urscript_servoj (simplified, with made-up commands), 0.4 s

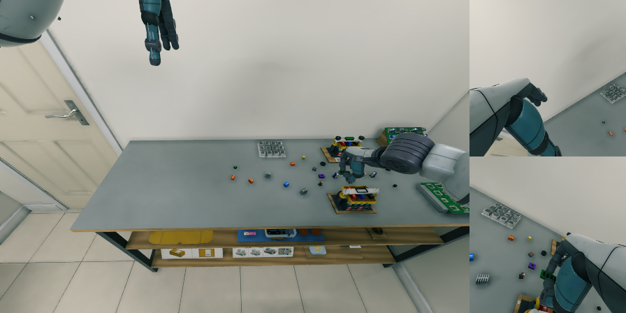R joints 70 83 -64 120 47 -57 60, 614 -449 128, 0 0 -100, 98 -18 0, 3, tips 24 40 133, 27 72 135, 9 55 78. L joints 110 42 -50 113 69 -111 57, 655 159 553, 0 0 -100, -100 0 0, 119, tips 21 14 152, 30 -130 154, 6 -130 154. Torso joints 497. Base. Camera 186 -2 648, 72 -1 -70, -2 -100 0
right: servoj([1.2131, 1.4524, -1.1179, 2.1001, 0.8117, -0.9870, 1.0439])
right: rq_move(248)
right: set_thumb([0.024, 0.040, 0.133])
right: set_index([0.027, 0.072, 0.135])
right: set_middle([0.009, 0.055, 0.078])
left: servoj([1.9267, 0.7370, -0.8738, 1.9741, 1.2040, -1.9395, 0.9995])
left: rq_move(0)
left: set_thumb([0.021, 0.014, 0.152])
left: set_index([0.030, -0.130, 0.154])
left: set_middle([0.006, -0.130, 0.154])
set_torso([0.497])
set_base([0.000, 0.000, 0.0000])

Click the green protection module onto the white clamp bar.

right: servoj([1.1544, 1.6280, -1.1421, 2.1128, 0.9235, -0.7565, 0.8725])
right: rq_move(255)
right: set_thumb([0.025, 0.043, 0.131])
right: set_index([0.028, 0.068, 0.133])
left: servoj([1.9270, 0.7359, -0.8755, 1.9721, 1.2022, -1.9395, 0.9981])
set_base([0.000, 0.000, 0.0003])
